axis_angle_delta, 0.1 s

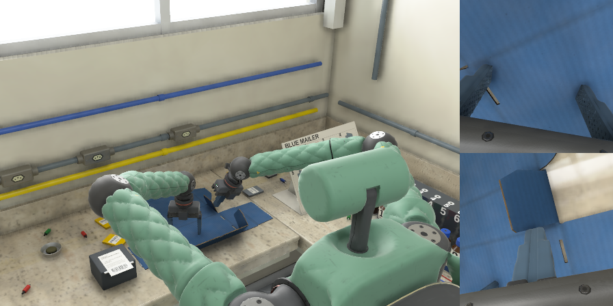R 941 -179 60, 41 27 -87, 0 -95 -30, 0. L 899 -15 15, 0 0 -100, -57 -82 0, 95. Base. Camera -506 669 1121, 76 -48 -45, -53 -85 1

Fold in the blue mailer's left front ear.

right position: -2.4 -0.5 0.4; rotation: -1.00 -0.02 0.01 5.2
left position: -0.3 0.0 -1.7; rotation: 0.13 0.19 -0.97 1.2; gripper: 9.6
base: 0.0 0.0 0.0
